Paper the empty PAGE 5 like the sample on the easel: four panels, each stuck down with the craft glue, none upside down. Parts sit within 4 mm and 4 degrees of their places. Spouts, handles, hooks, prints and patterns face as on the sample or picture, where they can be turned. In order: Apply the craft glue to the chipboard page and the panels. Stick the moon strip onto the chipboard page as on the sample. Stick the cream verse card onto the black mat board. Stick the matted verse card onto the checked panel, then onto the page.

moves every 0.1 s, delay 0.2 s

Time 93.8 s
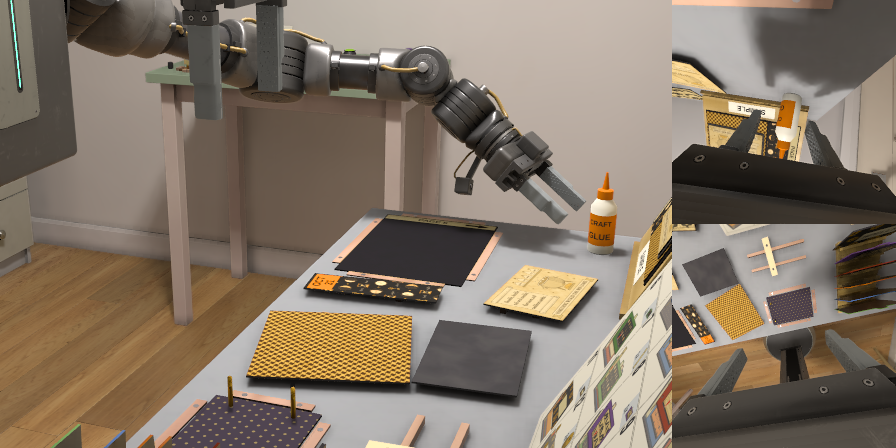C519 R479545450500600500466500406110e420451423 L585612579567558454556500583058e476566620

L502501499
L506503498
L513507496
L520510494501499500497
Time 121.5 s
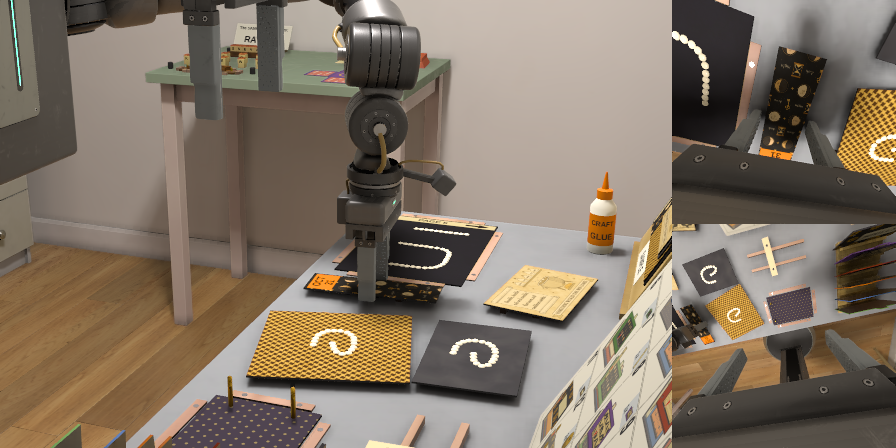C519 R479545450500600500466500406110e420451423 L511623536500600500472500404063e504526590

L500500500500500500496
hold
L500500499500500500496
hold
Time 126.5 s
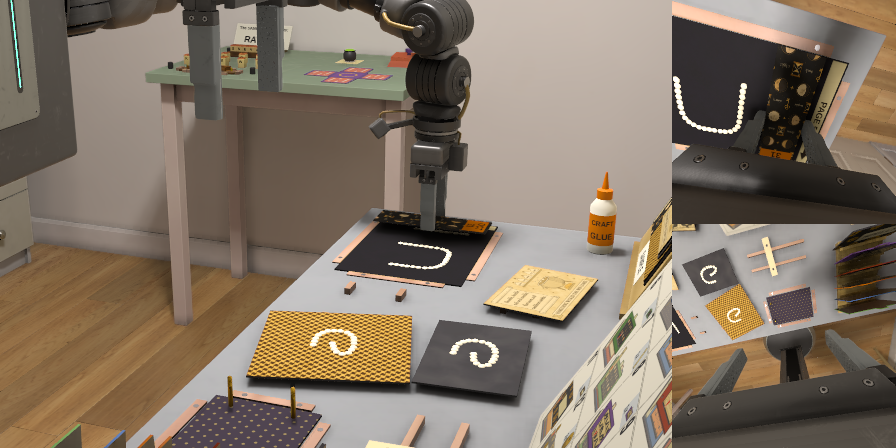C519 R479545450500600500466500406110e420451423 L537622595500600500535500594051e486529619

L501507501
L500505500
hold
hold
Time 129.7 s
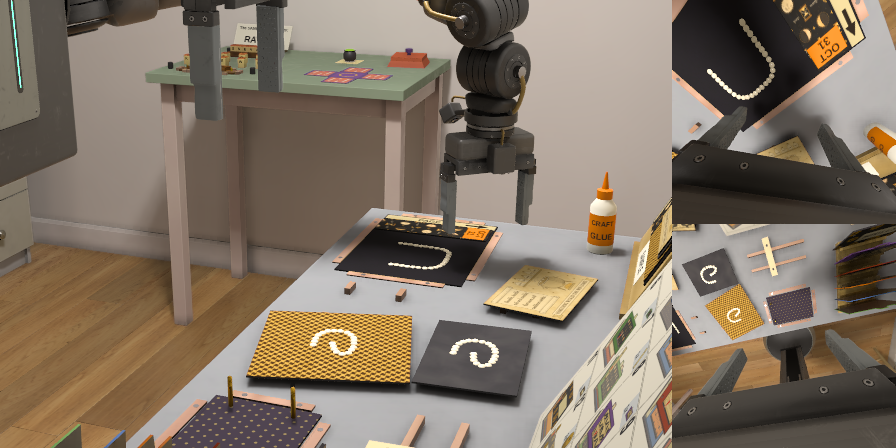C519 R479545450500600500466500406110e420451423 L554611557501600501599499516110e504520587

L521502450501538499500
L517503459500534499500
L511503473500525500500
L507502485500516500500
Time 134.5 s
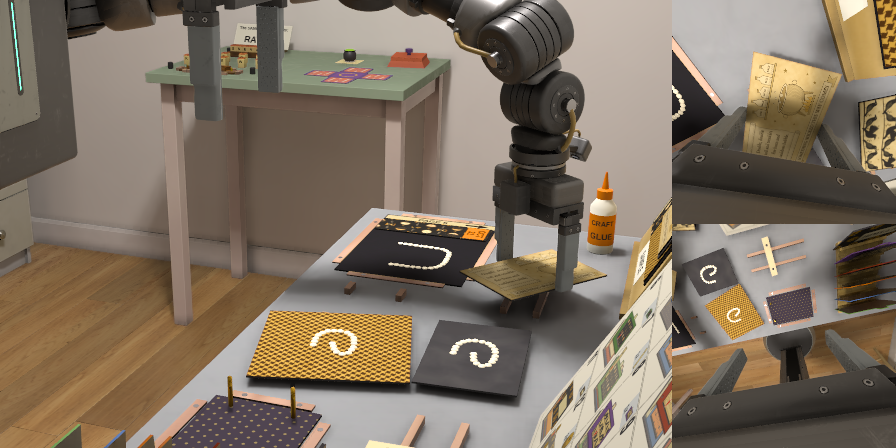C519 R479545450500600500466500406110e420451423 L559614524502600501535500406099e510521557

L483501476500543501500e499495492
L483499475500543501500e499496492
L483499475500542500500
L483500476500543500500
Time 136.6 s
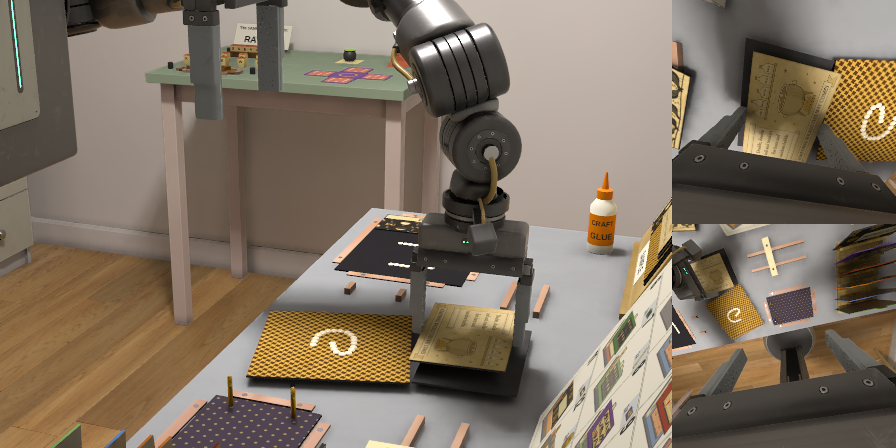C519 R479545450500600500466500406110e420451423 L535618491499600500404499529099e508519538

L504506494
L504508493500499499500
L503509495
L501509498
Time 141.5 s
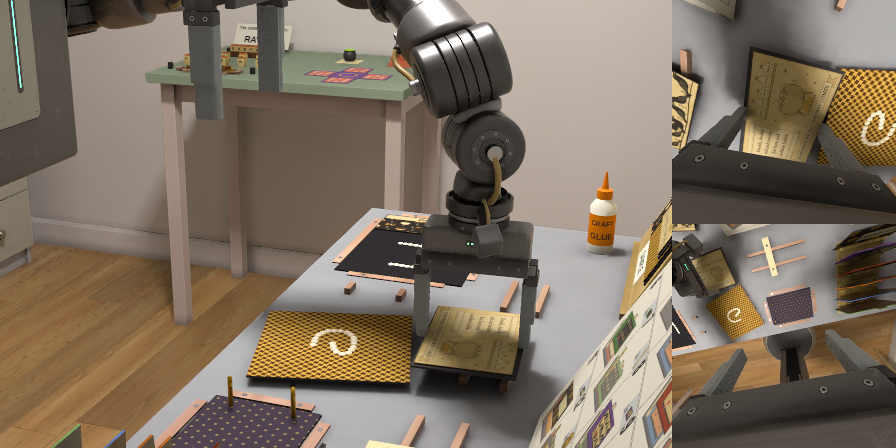C519 R479545450500600500466500406110e420451423 L534616489500600500404500527099e508517538

L441497513501493500500
L439502513500492501500
L443507512500492501500
L451509510500493501500e501503504
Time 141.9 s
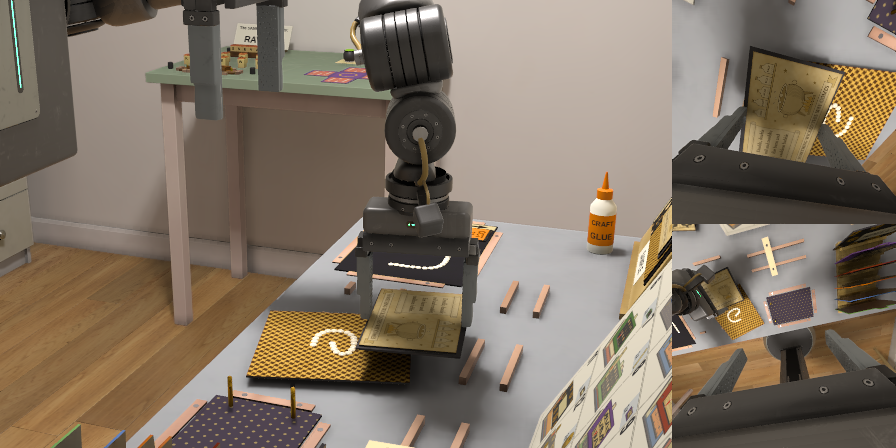C519 R479545450500600500466500406110e420451423 L515614493501600500402501518099e508514547

L465509508500495501500e501505501
L479506505500497501500e500504498
L490504502
hold
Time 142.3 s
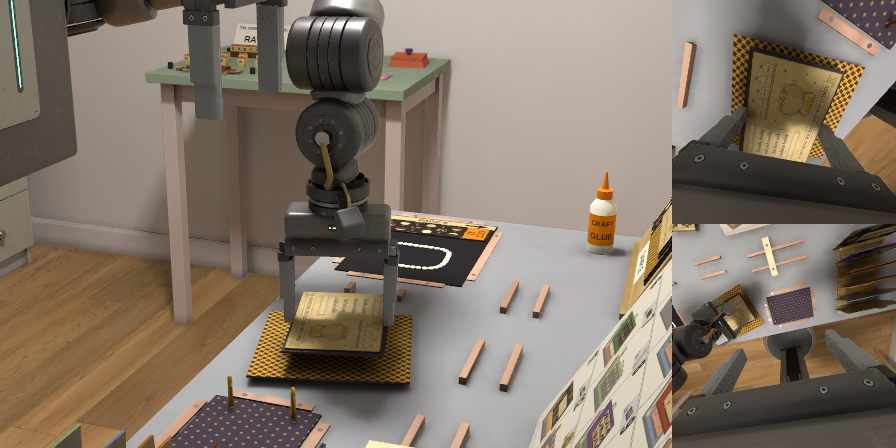C519 R479545450500600500466500406110e420451423 L498617497500600500400500510099e509516549

hold
hold
L502501498
L503504497
L505507495
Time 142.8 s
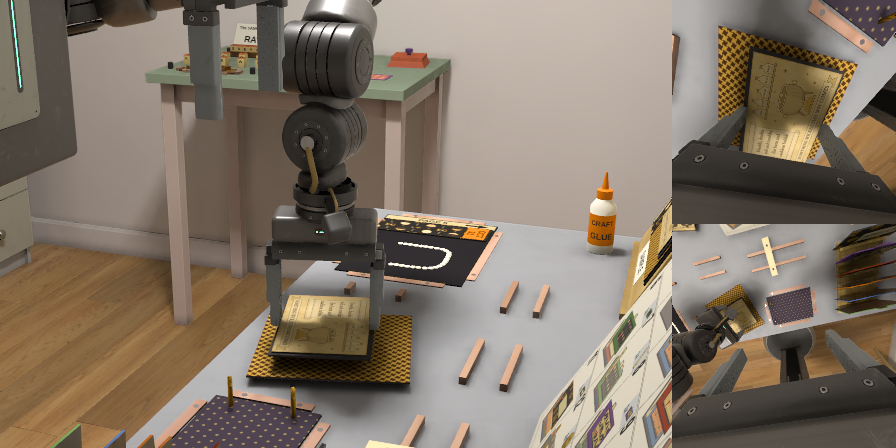C519 R479545450500600500466500406110e420451423 L496617497500600500400500509099e509517548

L506509495500499500500
L505509496
L502508498
L500506499
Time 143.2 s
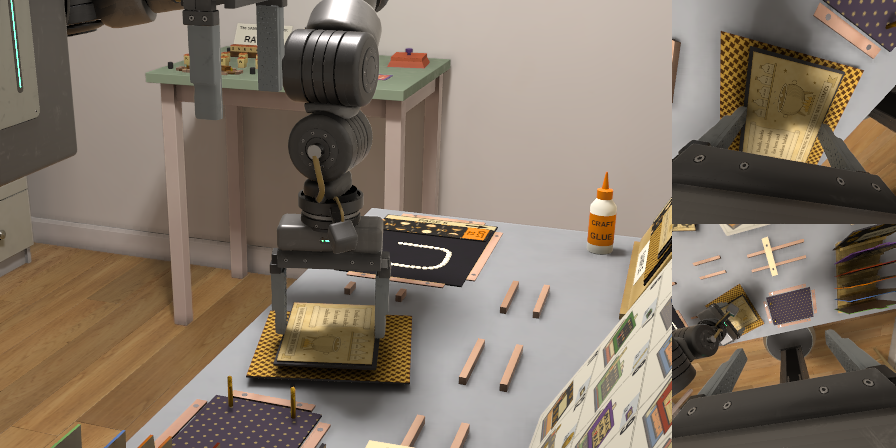C519 R479545450500600500466500406110e420451423 L498620496500600500400500508099e509519546

L500504499
hold
hold
hold
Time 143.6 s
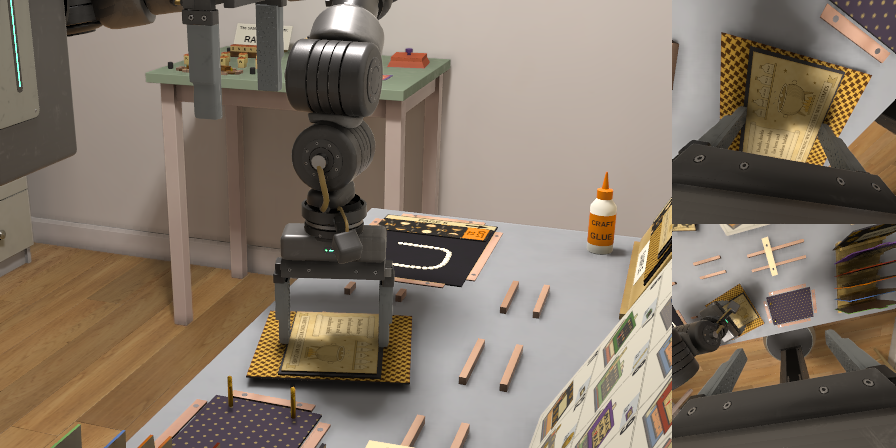C519 R479545451500600500466500406110e420451423 L499622495500600500400500508099e509520546

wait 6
L499503500
hold
L499502500
L499501500
L499500500
L500498500
L500493500
L500488502
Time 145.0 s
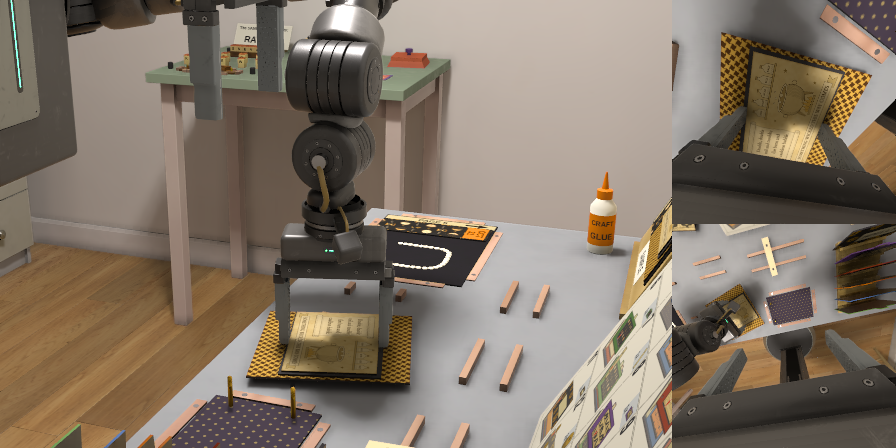C519 R479545450500600500466500406110e420451423 L499622495500600500400500508099e509520546

L502484509500501500500
L505482518500502500500
L509484533500504500500
L513488547500505500500
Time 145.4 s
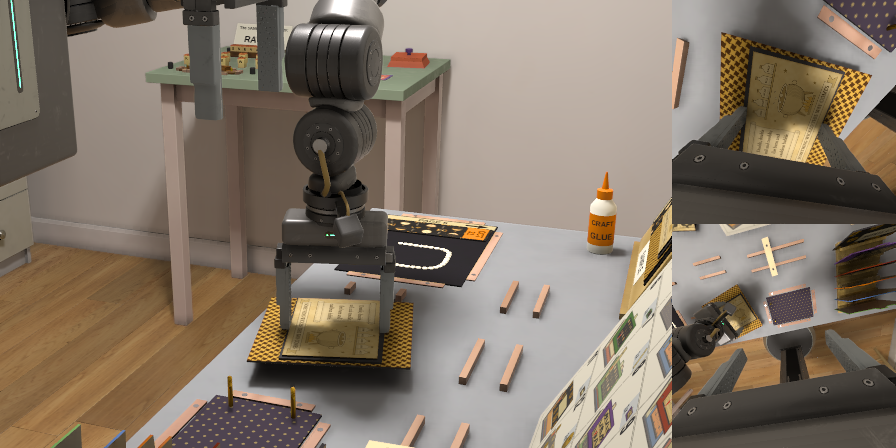C519 R479545450500600500466500406110e420451423 L500616498500600500400500510099e509516551

L517494559500506500500
L519497565500506500500e490496563
L519500567501506500500e486496563
L519500567501505500500e482501563
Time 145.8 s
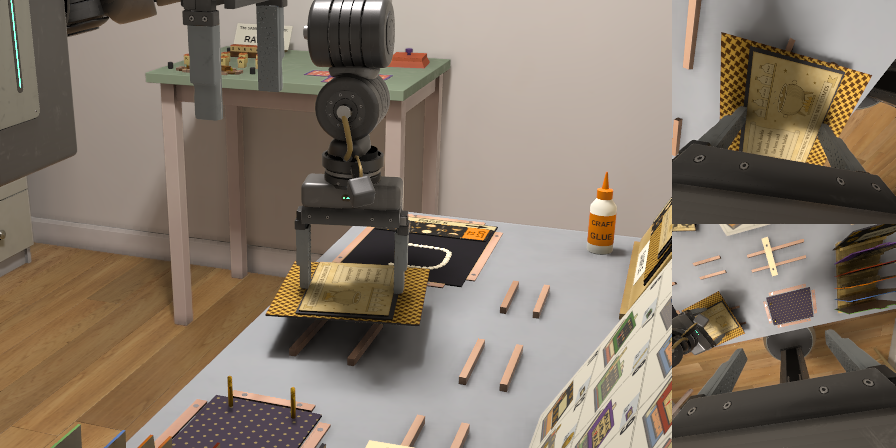C519 R479545450500600500466500406110e420451423 L506613520500600499402500517099e507513573

L518502567500505500500e478512565
L519502566500505500500e475513562
L518505567500506500500
L519507565501506499500
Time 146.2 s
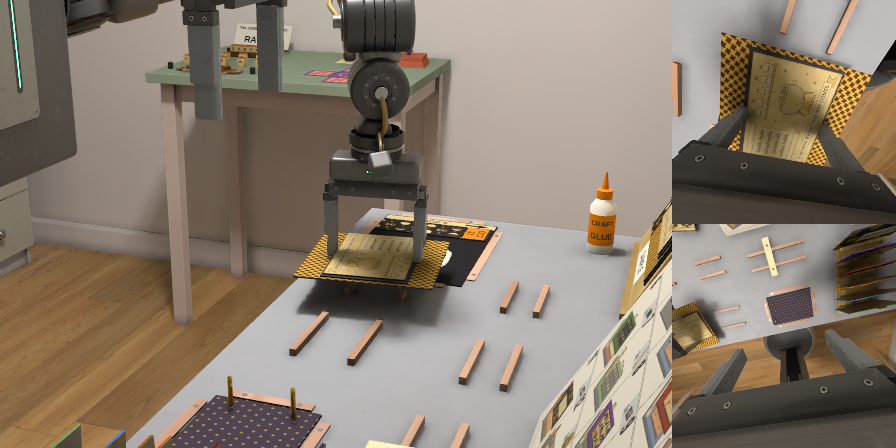C519 R479545450500600500466500406110e420451423 L514613546500600499403500525099e499516598

L516509558501506499500
L514510549501505500500e480515530
L510509534500504500500
L506507521
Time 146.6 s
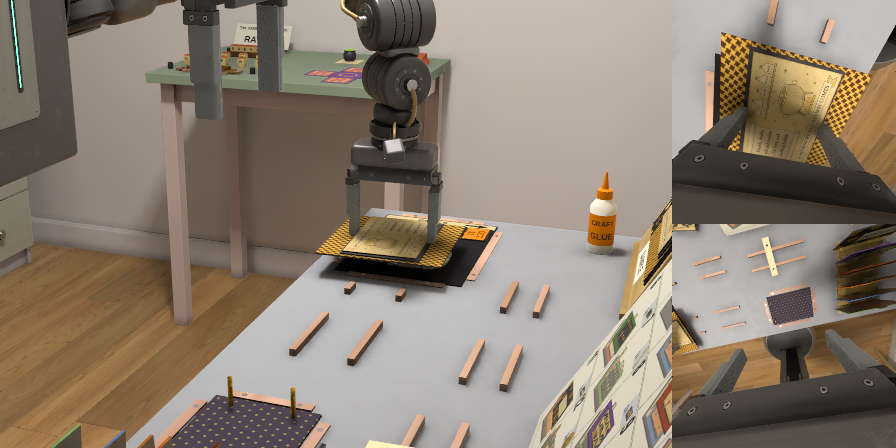C519 R479545450500600500466500406110e420451423 L521617570500600500405500532099e489521614

L503504509
L501501503501501500500
hold
hold
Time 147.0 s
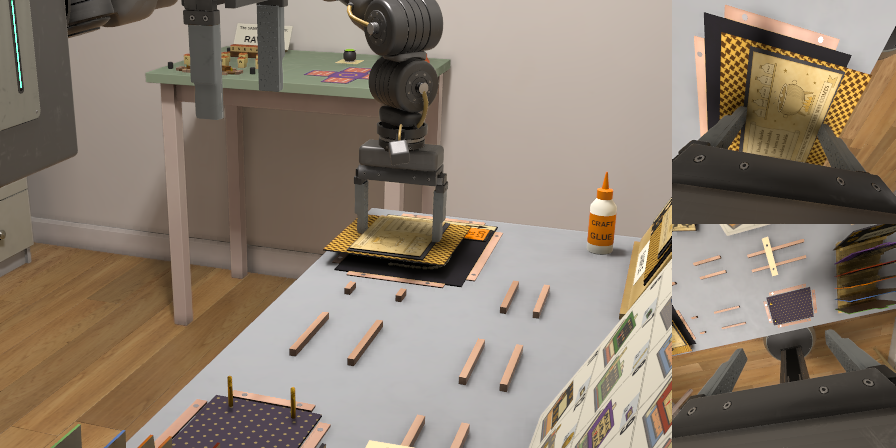C519 R479545451500600500466500406110e420451423 L523619576500600500406500534099e487523617

hold
L501500498
L503501495
L507503492
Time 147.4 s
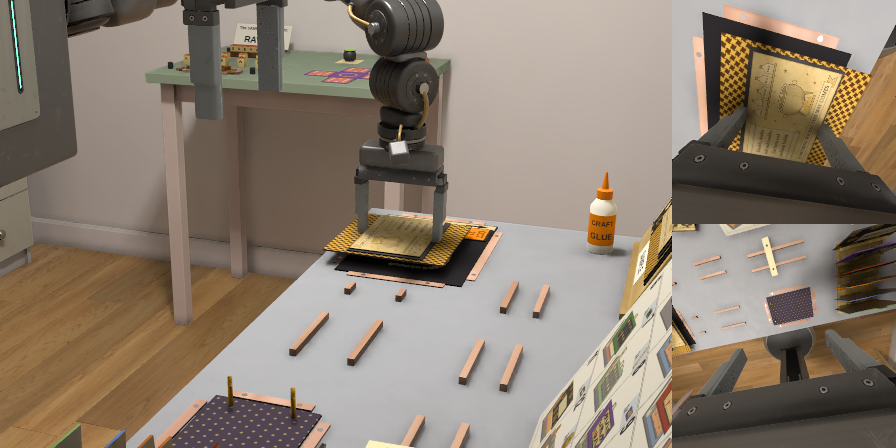C519 R479545451500600500466500406110e420451423 L523619575500600500406500535099e488523617

L509505489
L510506489
L508506491499500499500
L506506494
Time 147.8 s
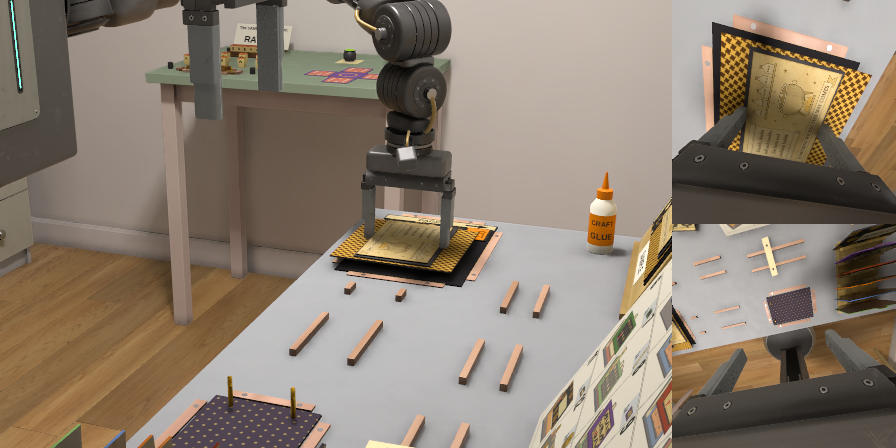C519 R479545450500600500466500406110e420451423 L526621572500600500406499535099e491524613

L502507497
L500506499
L500504500
hold
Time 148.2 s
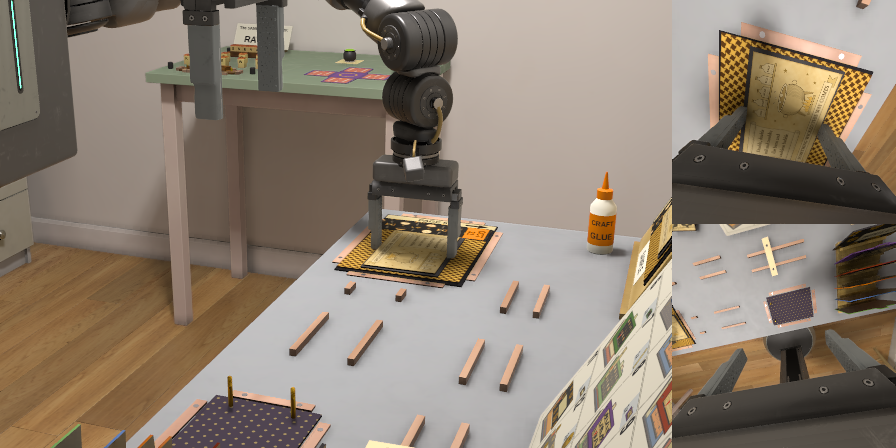C519 R479545451500600500466500406110e420451423 L527623570500600499406501535099e492525611

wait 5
L500501500
L500501500500500500510
L500500500500500500507
hold
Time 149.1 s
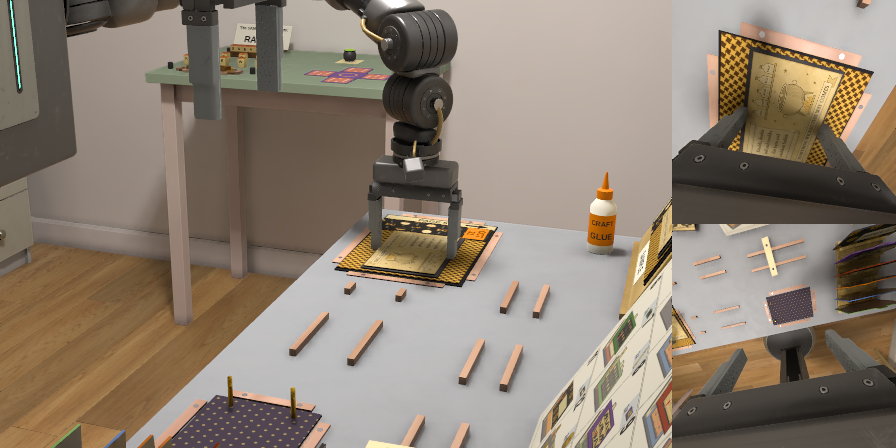C519 R479545450500600500466500406110e420451423 L527623570500600500406501535099e492525611

hold
hold
hold
hold
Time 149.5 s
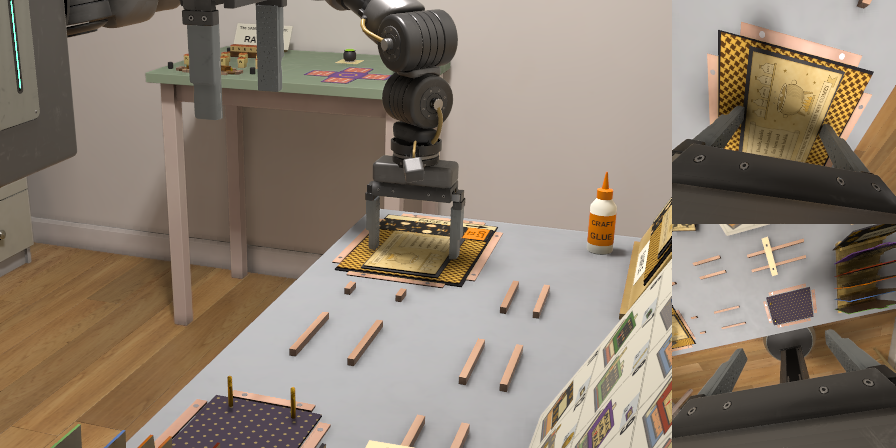C519 R479545450500600500466500406110e420451423 L527623570500600499406501535106e492525611

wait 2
L500496500
L500490500
L500478500
L499467500
L500455499
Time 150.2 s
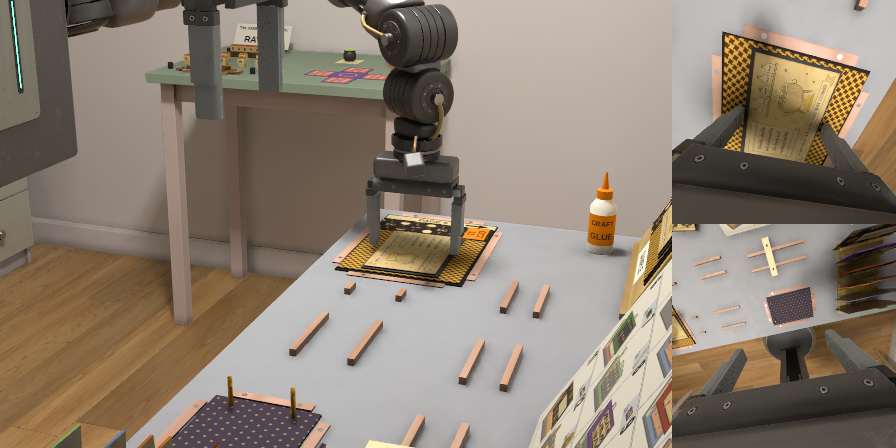C519 R479545450500600500466500406110e420451423 L527619570500600499406501535106e491523612

L500449499e493474503
L500457500
L500471500
L500486500
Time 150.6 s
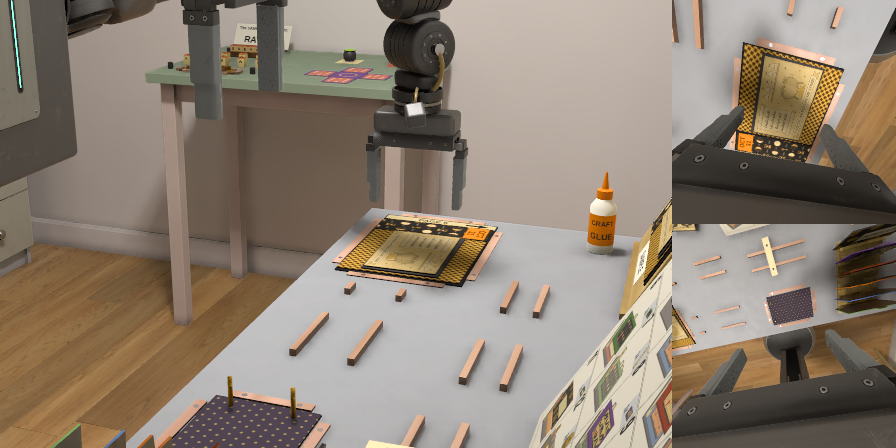C519 R479545450500600500466500406110e420451423 L527601570501600499406501535106e488514614

L500495500
hold
hold
hold
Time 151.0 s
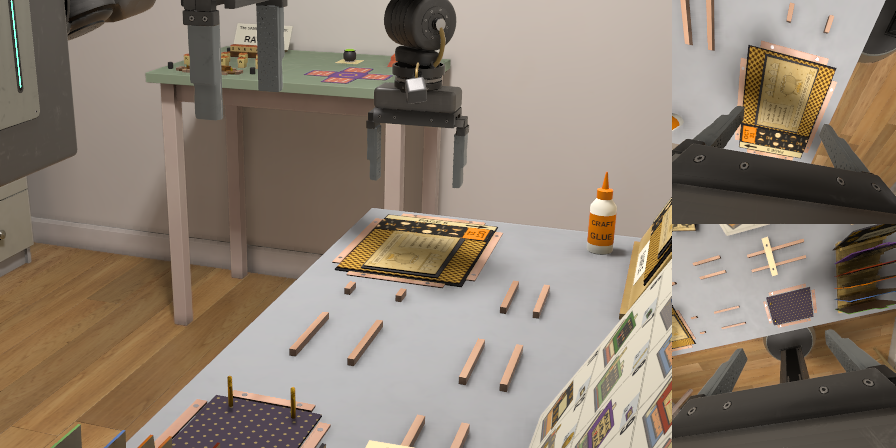C519 R479545451500600500466500406110e420451423 L527598570500600499406501535106e488513614

hold
hold
hold
hold
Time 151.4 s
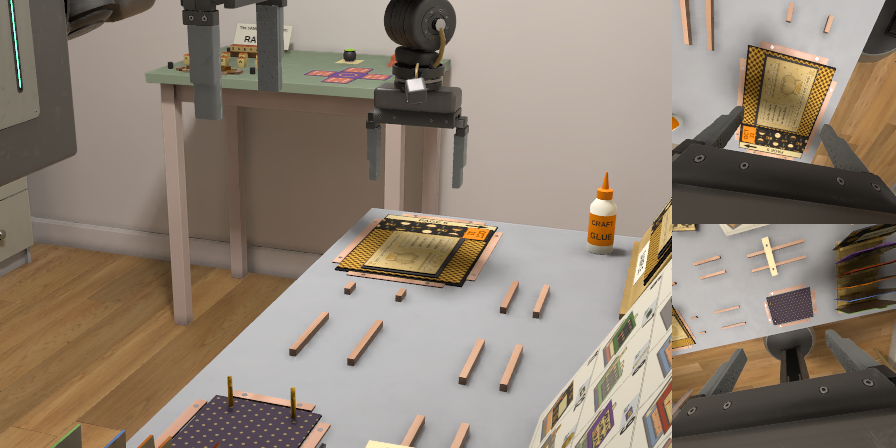C519 R479545450500600500466500406110e420451423 L527598570500600500406501535106e488513614

hold
hold
hold
hold
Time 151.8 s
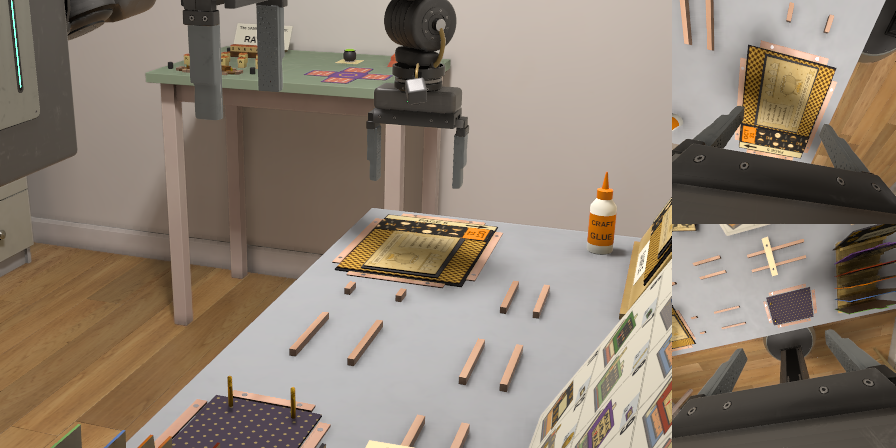C519 R479545450500600500466500406110e420451423 L527598570500600500406501535106e488513614

done
